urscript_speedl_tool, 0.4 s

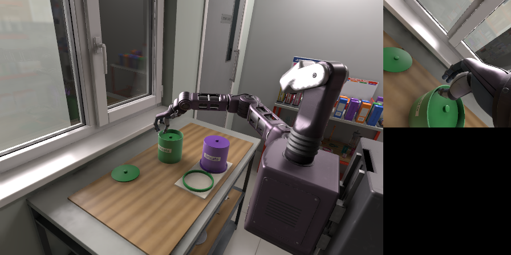R -102 482 943, -7 100 3, -90 -8 44, 22, tips 13 22 104, 20 57 106, 5 56 106, -9 35 53, -18 33 49. Base. Camera 667, 4 43 90, 100 -9 0

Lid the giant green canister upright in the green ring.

speedl(in_tool([0.202, 0.081, 0.096, 0.00, 0.00, 0.00]), a=5)
rq_move(186)
set_thumb([0.000, 0.000, 0.000])
set_index([0.000, 0.000, 0.000])
set_middle([0.000, 0.000, 0.000])
set_ring([0.000, -0.001, 0.004])
set_little([0.000, 0.000, 0.000])
set_base([0.000, 0.000, 0.000])
